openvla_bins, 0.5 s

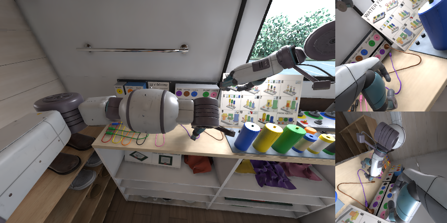R 278 -95 479, 6 25 97, -100 -4 7, 14, tips 24 34 133, 26 82 135, 9 54 93. L 136 107 568, -17 73 67, -36 58 -73, 13, tips 24 -34 133, 26 -82 136, 9 -55 93. Base. Head 0 35. Camera 453, 0 -81 -58

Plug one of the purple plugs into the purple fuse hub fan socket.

128 128 128 128 128 128 30 128 128 128 128 128 128 128 128 128 124 135 123 123 116 120 28 128 128 128 128 128 128 128 128 128 128 128 128 128 128
